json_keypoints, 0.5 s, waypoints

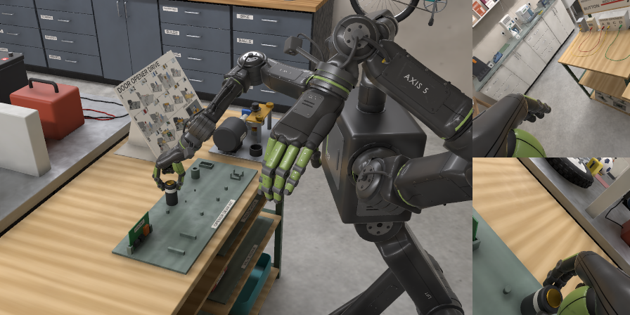R 536 -217 74, 0 1 -100, 99 -17 -1, 29, tips 15 24 124, 24 68 125, 6 69 125, -10 40 63, -21 39 57. L 272 416 507, 0 1 -100, -77 -64 0, 96, tips 15 12 123, 21 -106 124, 4 -106 125, -13 -107 122, -28 -104 102. Base. Camera 385 1085 939, -3 -86 -51, -100 5 -1
{"right": {"points": [536.5, -217.5, 194.1, 511.7, -212.6, 74.2, 560.3, -220.9, 73.9], "thumb": [15.4, 24.3, 124.0], "index": [23.7, 68.4, 125.0], "middle": [6.4, 68.7, 125.1], "ring": [-9.7, 40.0, 63.2], "little": [-20.8, 39.0, 56.9]}, "left": {"points": [272.0, 415.7, 627.4, 227.4, 379.2, 507.2, 316.5, 453.6, 507.6], "thumb": [15.0, 12.0, 123.1], "index": [21.1, -105.6, 124.2], "middle": [4.0, -106.2, 125.3], "ring": [-12.5, -106.9, 121.5], "little": [-28.1, -104.4, 102.2]}, "base": [0.0, 0.0, 0.000]}

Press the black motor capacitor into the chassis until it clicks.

{"right": {"points": [536.6, -217.4, 194.4, 519.2, -213.8, 74.5, 553.0, -219.6, 74.4], "thumb": [17.4, 54.2, 114.0], "index": [21.7, 52.4, 121.0], "middle": [5.4, 52.7, 119.1], "ring": [-9.6, 40.0, 58.3], "little": [-21.0, 40.2, 52.0]}, "left": {"points": [271.9, 415.8, 627.4, 227.4, 379.4, 507.2, 316.4, 453.7, 507.6]}, "base": [-0.1, 0.0, 0.000]}
